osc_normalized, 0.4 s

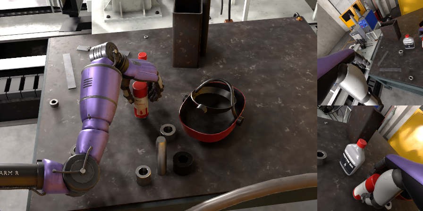R 948 -457 130, 0 0 -100, 94 -34 0, 57, tips 27 37 218, 36 120 220, 7 121 220, -22 114 213, -48 117 191. L 658 121 562, 0 0 -100, -100 0 0, 168, tips 26 19 216, 37 -182 218, 7 -183 219, -22 -184 213, -49 -181 180. Camera 5 -1315 1292, 56 45 -69, 61 -79 -2

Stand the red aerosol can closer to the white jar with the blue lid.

[-0.153, 0.293, 0.359, 0.003, 0.001, 0.065, 0.50, 0.000, 0.000, 0.000, 0.000, 0.000, 0.000, 0.000, 0.000, 0.000, 0.000, 0.000, 0.000, 0.000, 0.000, 0.000, 0.000, 0.000, 0.000, 0.000, 0.000, 0.000, -1.00, 0.000, 0.000, 0.000, 0.000, 0.000, 0.000, 0.000, 0.000, 0.000, 0.000, 0.000, 0.000, 0.000, 0.000, 0.000]
